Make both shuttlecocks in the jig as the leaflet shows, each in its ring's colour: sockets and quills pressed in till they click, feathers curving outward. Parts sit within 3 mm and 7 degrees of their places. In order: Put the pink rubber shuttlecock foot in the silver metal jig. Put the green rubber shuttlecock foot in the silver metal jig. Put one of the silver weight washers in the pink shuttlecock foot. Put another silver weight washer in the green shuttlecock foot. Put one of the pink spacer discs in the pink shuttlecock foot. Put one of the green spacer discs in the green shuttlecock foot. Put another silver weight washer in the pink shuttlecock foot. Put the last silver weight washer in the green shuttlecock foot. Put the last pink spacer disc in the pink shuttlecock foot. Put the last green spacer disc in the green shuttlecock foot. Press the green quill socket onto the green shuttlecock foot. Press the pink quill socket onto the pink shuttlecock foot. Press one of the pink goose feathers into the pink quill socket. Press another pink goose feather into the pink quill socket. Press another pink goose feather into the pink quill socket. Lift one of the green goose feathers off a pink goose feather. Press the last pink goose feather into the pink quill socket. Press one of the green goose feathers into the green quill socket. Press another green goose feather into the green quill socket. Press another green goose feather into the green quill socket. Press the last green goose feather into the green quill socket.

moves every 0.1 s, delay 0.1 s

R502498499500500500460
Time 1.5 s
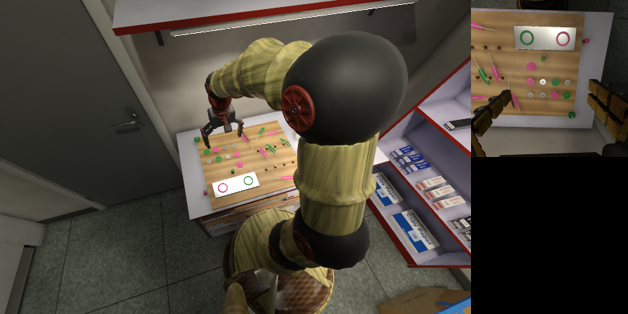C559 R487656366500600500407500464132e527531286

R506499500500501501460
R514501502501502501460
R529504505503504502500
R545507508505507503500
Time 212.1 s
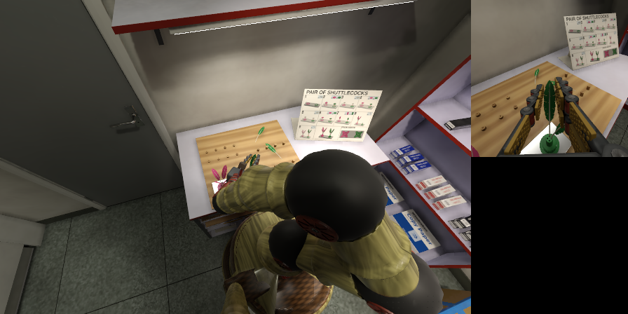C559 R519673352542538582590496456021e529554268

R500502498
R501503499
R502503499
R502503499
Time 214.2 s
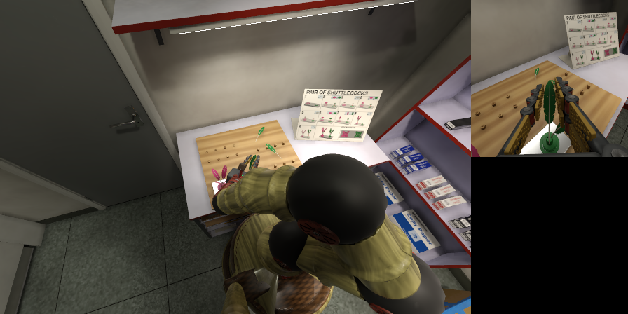C559 R519673352542538582590496456021e531555267

hold
hold
R501499500
hold
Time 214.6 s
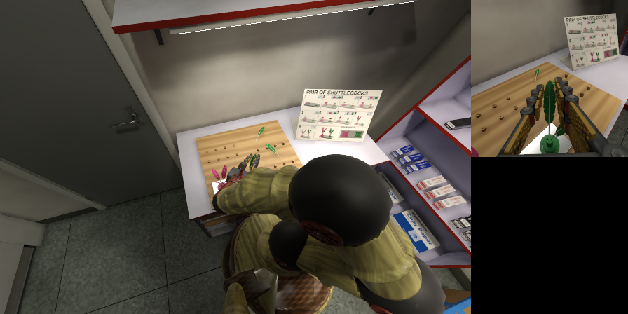C559 R519672352542537583590496456021e531555267

R501497500
R501494499
R502489499
R502483499
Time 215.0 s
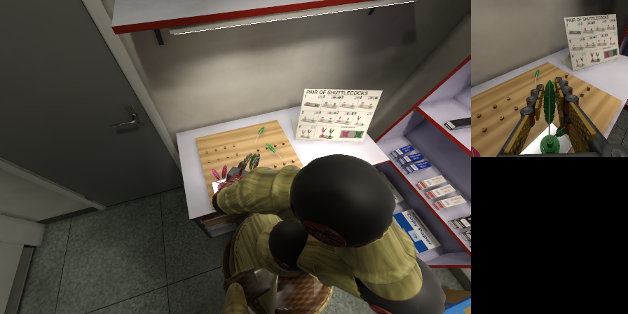C559 R520671352542537583590496456021e533554266

R501478500
R501477500
R501479499
R501484499
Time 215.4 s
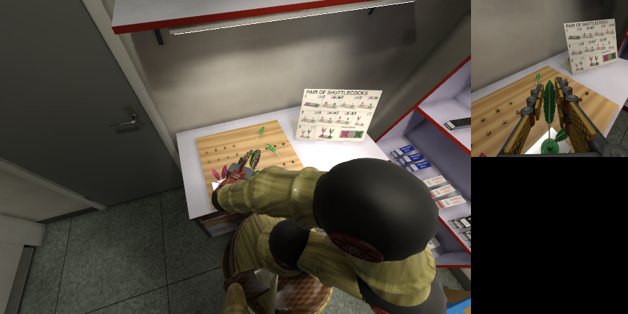C559 R519662352542538583590497456021e538550262

R501489500
hold
hold
hold
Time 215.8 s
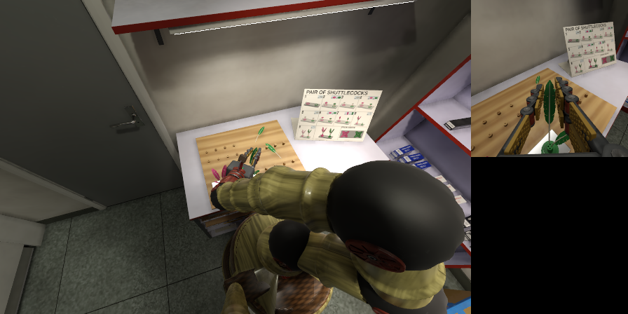C559 R519660352542537583590496456021e540549261

hold
hold
R503498499
hold
hold
